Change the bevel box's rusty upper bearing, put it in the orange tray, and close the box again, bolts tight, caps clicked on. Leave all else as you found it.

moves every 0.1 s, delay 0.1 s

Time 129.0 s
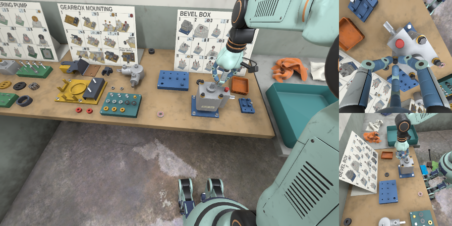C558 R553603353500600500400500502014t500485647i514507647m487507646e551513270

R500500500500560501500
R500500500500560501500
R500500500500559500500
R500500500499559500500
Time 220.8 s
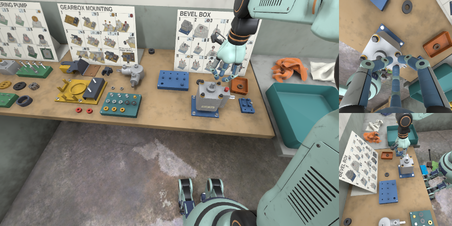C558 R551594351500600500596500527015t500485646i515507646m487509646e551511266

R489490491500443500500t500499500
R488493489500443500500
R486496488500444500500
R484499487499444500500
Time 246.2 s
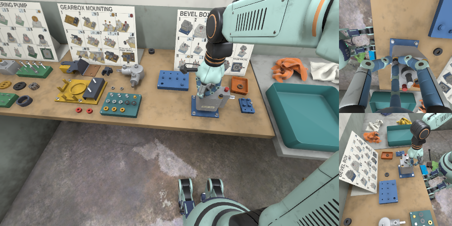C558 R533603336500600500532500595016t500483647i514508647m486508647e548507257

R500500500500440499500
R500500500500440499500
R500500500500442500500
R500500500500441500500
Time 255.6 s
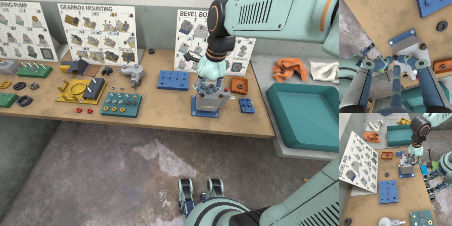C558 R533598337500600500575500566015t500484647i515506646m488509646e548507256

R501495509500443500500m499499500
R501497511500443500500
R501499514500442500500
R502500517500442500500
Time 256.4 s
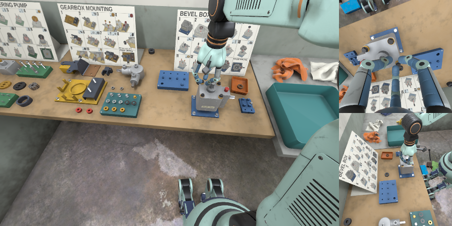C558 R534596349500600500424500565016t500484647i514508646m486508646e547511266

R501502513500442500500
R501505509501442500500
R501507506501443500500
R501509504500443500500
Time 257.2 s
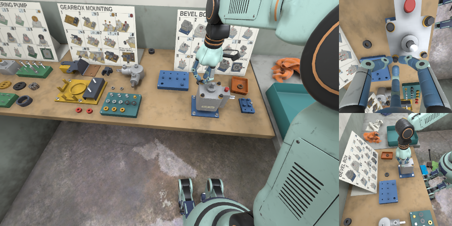C558 R535601355500600500449500414016t500484647i514508646m486508646e546514272

R500505500500465500500
R500503500501480500500
hold
hold
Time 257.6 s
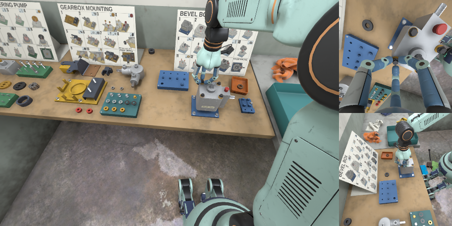C558 R535603355500600500491500400016t500484647i514508646m486508646e546514272

hold
R500500500500502500500t500505500i496498500m504497500
R500500500500508500500
R500500500500528500500t500506500i496498500m504497500
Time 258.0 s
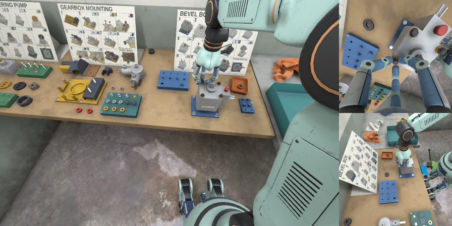C558 R535603355500600500488500401012t500487647i513507647m488507647e546514272

R500500500500548500500t500500499i499500500m504497500
R500500500500557500500t500505497i494497497m506496497
R500500499500560500500t500511494i487494492m511493492
R501500500500559500500t500515492i483491489m516491488
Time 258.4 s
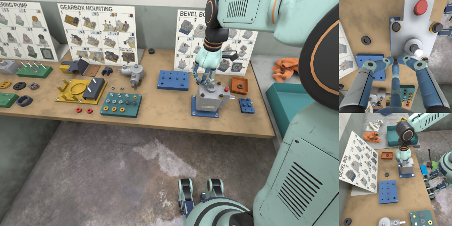C558 R535603355500600500427501432008t500488647i511506647m490506647e546514272

R501500500500560501500t500514493i484492490m515491490
R500500499500560501500
R500499499500560500500
R500499499499560500500m515490490
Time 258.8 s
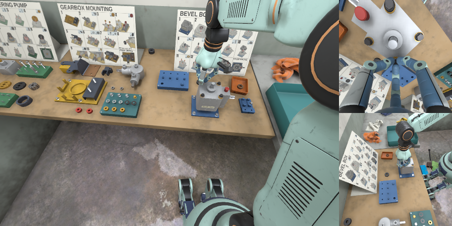C558 R535603355500600500400500504006t500489646i510506646m491506646e546514272

R500500500500560500500
R500500500500559500500
R499499500500559500500
R499499500500559501500
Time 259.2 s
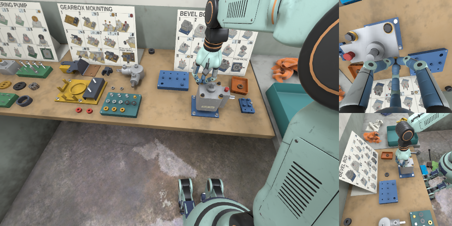C558 R535603355500600500449500586006t500489646i510506646m490506646e546515272

R500499500500560500500
R500500500500560500500
R500500500500560500500
R500499500501560500500
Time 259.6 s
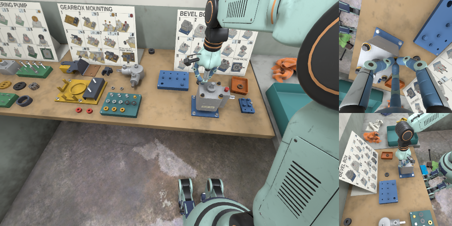C558 R535603355500600499535500593006t500489646i510506646m490506646e546515272

R500500500501560500500
R500500500500560500500
R500499500500560500500
R500499500500559500500
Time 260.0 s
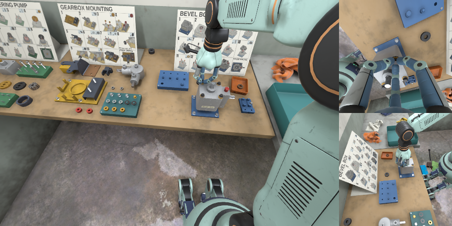C558 R535603355500600500595500530006t500489646i510506646m490506646e546514272

R500500500500559500500
R500500500500559500500
R500499500500555500500
R500499500500534500500i486491491
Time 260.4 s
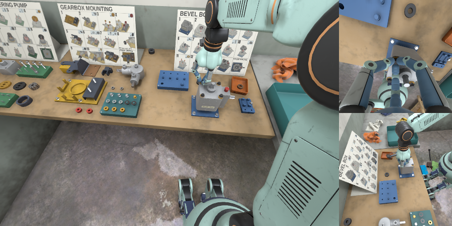C558 R535603355500600500589500455006t500489646i510506646m490506646e546515272

R500500500500512500500
hold
hold
R500498500500498500500t500510495i489493493m512492492
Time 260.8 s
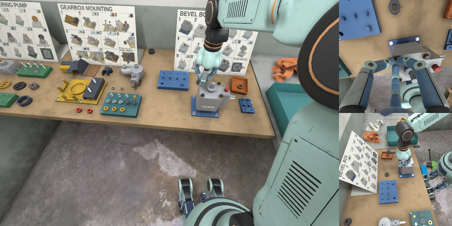C558 R535603355500600500571500430006t500489646i510505646m491506646e546515272

R500497500500492500500t500503499i496498498m504497498
R500497500501472500500t500499500i501500500m499501500
R500497500501452500500t500497500i503501500m497502500
R500498499500443500500i503501500
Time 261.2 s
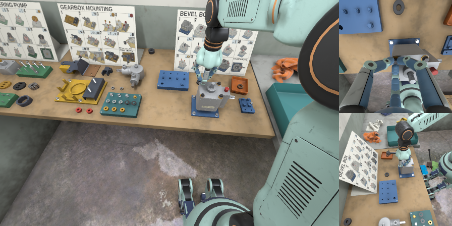C558 R535603355500600500588500453009t500487647i511506646m489506647e546514272

R500500500500441500500
R500500500500441500500t500499500
R500500500500440500500t500499500
R500500500500441500500t500499500m499500500
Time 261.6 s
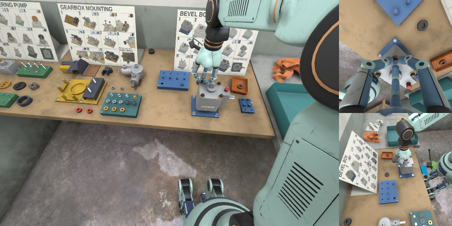C558 R535602355500600500592500539014t500485647i514507646m487508646e546514272

R500500500500441500500t500499500
R500500500500440499500i500501500
R500500500500440499500
R500500500500440500500
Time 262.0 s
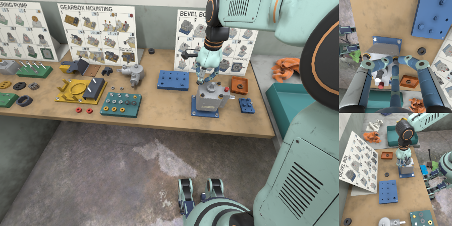C558 R535602355500600500528500596015t500484647i514508646m486507646e546514272

R500500500500440500500
R500500500500441500500
R500500500499440500500
R500500500500441500500
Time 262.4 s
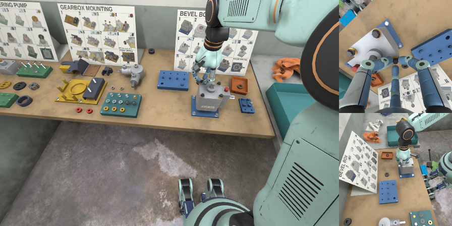C558 R535602355500600500442500582015t500484647i514508646m486507646e546514272

R500501500500441500500
R500500500500440499500
R500500500500439499500
R500500500500441500500
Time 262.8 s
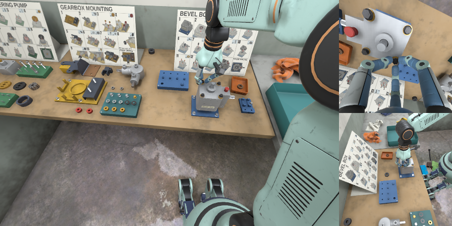C558 R535602355500600500400500506015t500484647i514508646m486507646e546514272

R500500500500441500500
R500500500500441500500
R500500500500441500500
R500502500500441500500
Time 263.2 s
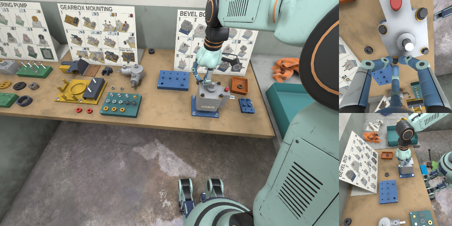C558 R535602355500600500432500426015t500484647i514508646m486507646e546514272

R500503500500444500500
R500502500500466500500
hold
hold
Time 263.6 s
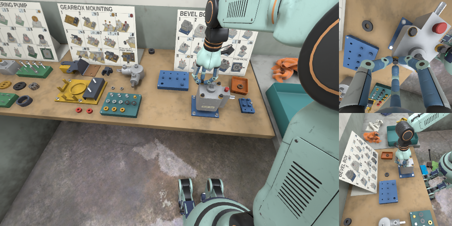C558 R535603355500600500490500400015t500484647i513508646m486507646e546514272

R500500500500500500500
hold
Rt500505500i497498500m504498500
R500500500500502500500
R500500500500508500500t500505500i497498500m504498500
R500500500500528500500t500500499i496498500m504498500
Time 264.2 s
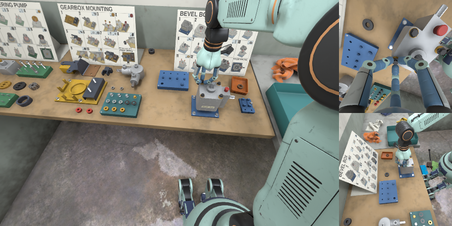C558 R535603355500600500488500401010t500487647i511507646m489506647e546514272

R500500500500548500500t500504498i497498498m504498498
R500501500500557500500t500509495i491495494m509494494
R500501500500559500500t500514493i486492491m514491490
R500500500500560500500t500514493i485492491m515490490
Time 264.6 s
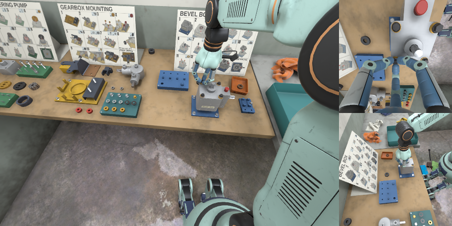C558 R535603355500600500427500432007t500488647i510506646m491506646e546514272

R500500500500560500500
R500500500500559500500
R500500499500560500500m514490490
R500500499500559500500
